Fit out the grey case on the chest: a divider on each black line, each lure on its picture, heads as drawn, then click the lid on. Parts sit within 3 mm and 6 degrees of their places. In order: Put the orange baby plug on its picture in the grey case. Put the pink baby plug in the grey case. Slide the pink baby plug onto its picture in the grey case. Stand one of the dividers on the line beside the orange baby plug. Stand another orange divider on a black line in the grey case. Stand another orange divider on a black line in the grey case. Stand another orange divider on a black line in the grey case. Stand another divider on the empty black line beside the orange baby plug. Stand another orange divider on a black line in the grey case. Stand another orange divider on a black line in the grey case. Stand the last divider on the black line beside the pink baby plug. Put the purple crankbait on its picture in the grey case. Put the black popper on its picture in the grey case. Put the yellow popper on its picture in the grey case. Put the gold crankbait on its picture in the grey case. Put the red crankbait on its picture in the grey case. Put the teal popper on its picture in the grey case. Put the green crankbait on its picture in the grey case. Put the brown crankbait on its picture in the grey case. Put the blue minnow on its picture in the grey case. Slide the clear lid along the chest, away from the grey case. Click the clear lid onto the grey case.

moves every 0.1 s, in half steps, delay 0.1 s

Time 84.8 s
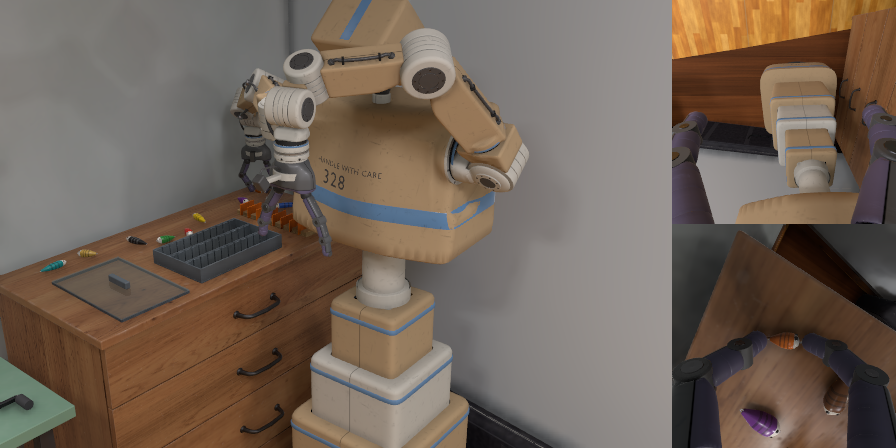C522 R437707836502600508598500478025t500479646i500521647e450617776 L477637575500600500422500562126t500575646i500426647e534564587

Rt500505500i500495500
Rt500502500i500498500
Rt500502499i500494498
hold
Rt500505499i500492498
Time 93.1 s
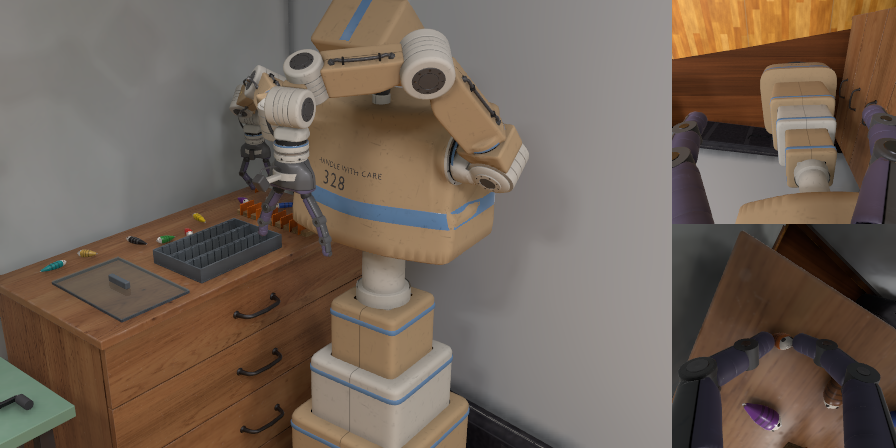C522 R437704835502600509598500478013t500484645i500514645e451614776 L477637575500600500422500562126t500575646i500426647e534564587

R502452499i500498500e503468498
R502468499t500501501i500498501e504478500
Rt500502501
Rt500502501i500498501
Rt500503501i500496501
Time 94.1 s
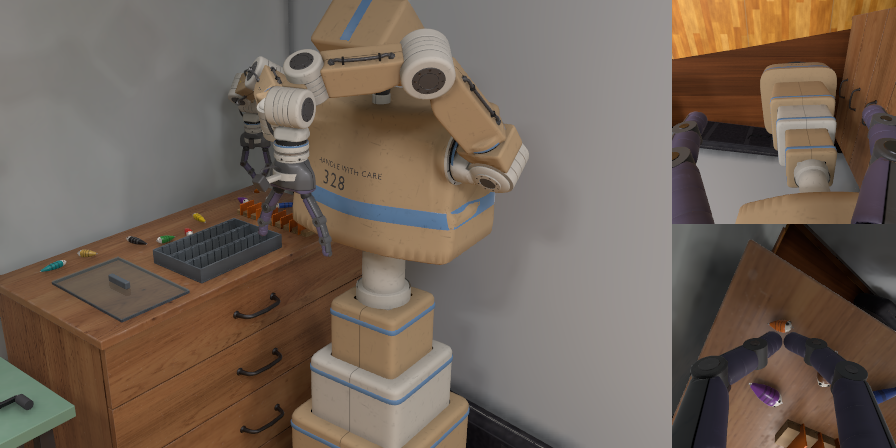C522 R437697835502600509597500478000t500491646i500506647e452609776 L477637575500600500422500562126t500575646i500426647e534564587

Rt500503499i500494498
Rt500504498i500492497
Ri500493497
Ri500493497
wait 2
Ri500494497
hold
Rt500503498
Ri500495497
hold
Ri500495498
R495504503t500502499i500497498
R483510511500498500500t500496500i500504500
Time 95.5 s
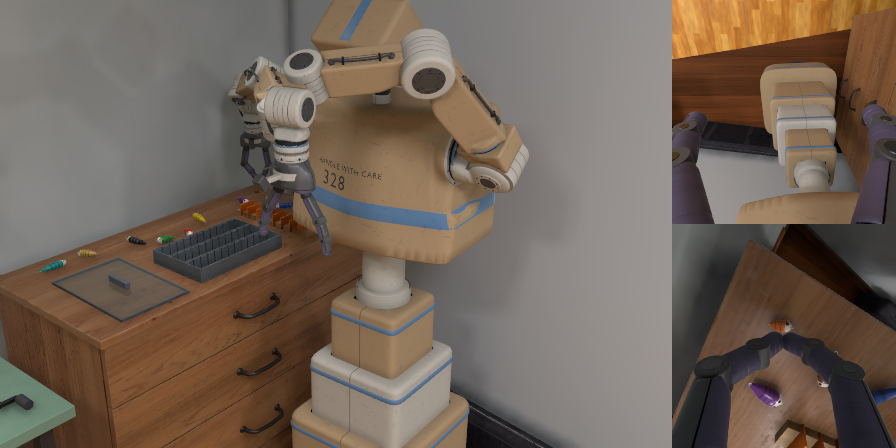C522 R436697836502600508598500478000t500492646i500506647e451610776 L477637575500600500422500562126t500575646i500426647e534564587

R480514510t500490500i500511500
R489516505t500489500i500513500
R498516501i500510500
R503516498t500497500
R502514496
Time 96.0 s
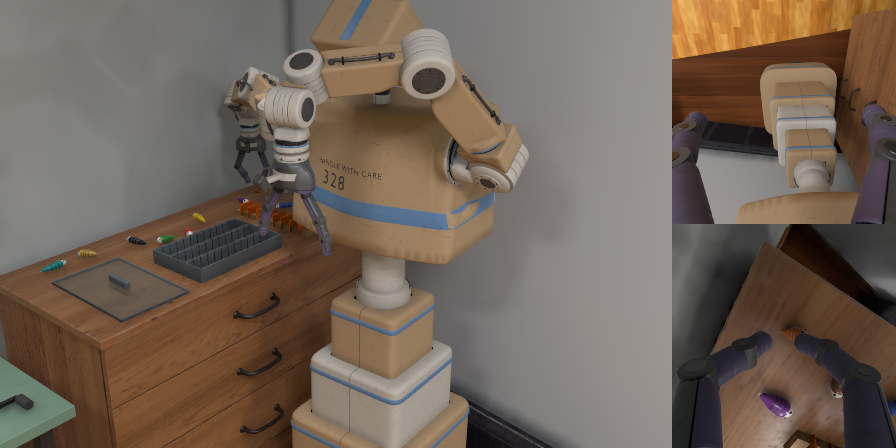C522 R434701837502600508598500479020t500481646i500518646e447616775 L477637575500600500422500562126t500575646i500426647e534564587

hold
Rt500501500i500499500
R502500499
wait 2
R504504500512500500500
R502504499524500497500e542468507
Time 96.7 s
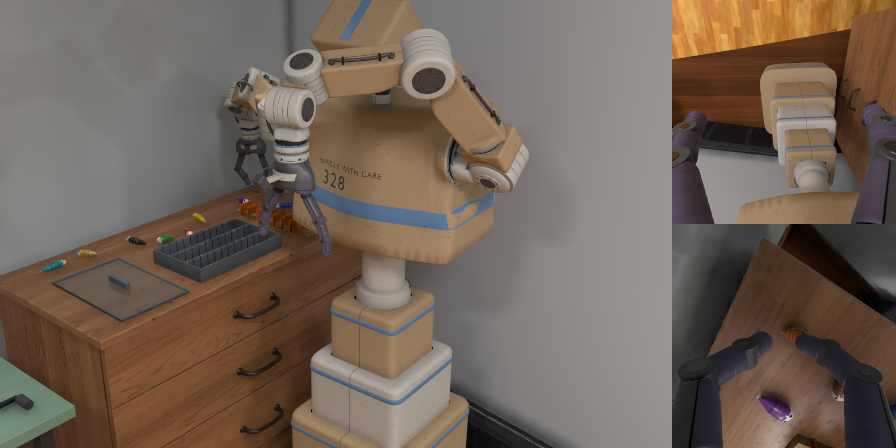C522 R434702837502599515598501478019t500482646i500517646e449614776 L477637575500600500422500562126t500575646i500426647e534564587

R500500500518498496500
R500504500
R500508500
R500508500
R502506499
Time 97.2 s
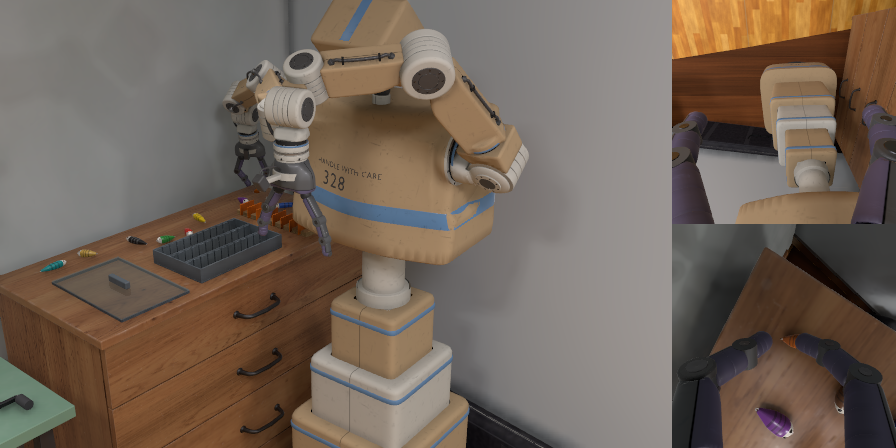C522 R434703837504598520598500479018t500482646i500517646e453613776 L477637575500600500422500562126t500575646i500426647e534564587

R502506499
hold
hold
Ri500500501
hold
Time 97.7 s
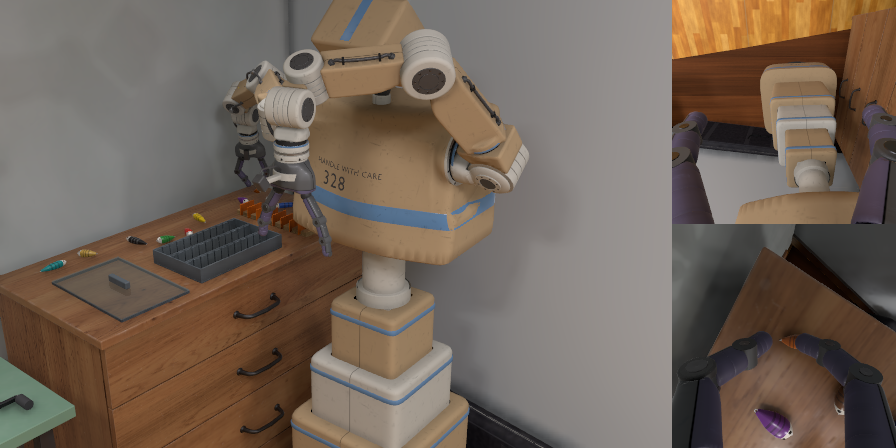C522 R434703837504598520598500479018t500482646i500517646e452613776 L477637575500600500422500562126t500575646i500426647e534564587

R500504496i500500501
R497504492i500500501
R498504489
R500504488
R500504488
